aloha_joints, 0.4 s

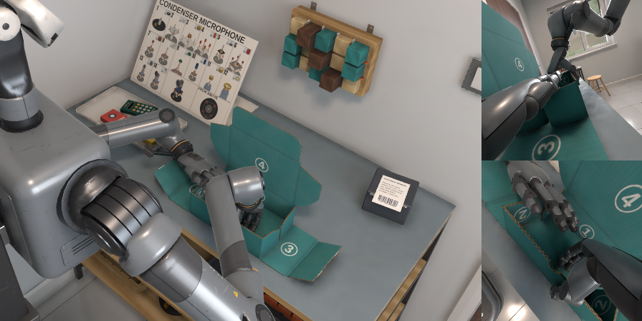R joints 14 49 -42 122 35 -76 38, 445 -150 26, -30 -5 -95, 90 32 -30, 39, tips 18 21 123, 26 75 124, 6 79 123, -16 82 120. L joints 17 20 -24 88 91 -70 -54, 465 -11 15, -27 -53 -81, -25 85 -47, 28, tips 58 -103 74, 33 -142 97, 6 -153 101, -22 -145 95. Torso joints 682. Camera -246 -700 1059, 58 47 -67, 67 -74 7
[0.289, 0.346, -0.424, 1.540, 1.582, -1.230, -0.944, 0.29, 0.058, -0.103, 0.074, 0.033, -0.142, 0.097, 0.006, -0.153, 0.101, -0.022, -0.145, 0.095, 0.238, 0.853, -0.742, 2.131, 0.612, -1.324, 0.662, 0.41, 0.018, 0.021, 0.123, 0.026, 0.075, 0.124, 0.006, 0.079, 0.123, -0.016, 0.082, 0.120, 0.682]

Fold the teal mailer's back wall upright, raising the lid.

[0.290, 0.333, -0.432, 1.507, 1.559, -1.201, -1.031, 0.29, 0.058, -0.103, 0.074, 0.033, -0.142, 0.097, 0.006, -0.152, 0.102, -0.022, -0.142, 0.099, 0.251, 0.840, -0.750, 2.087, 0.645, -1.329, 0.648, 0.60, 0.017, 0.010, 0.124, 0.027, 0.085, 0.125, 0.006, 0.084, 0.124, -0.016, 0.082, 0.121, 0.681]
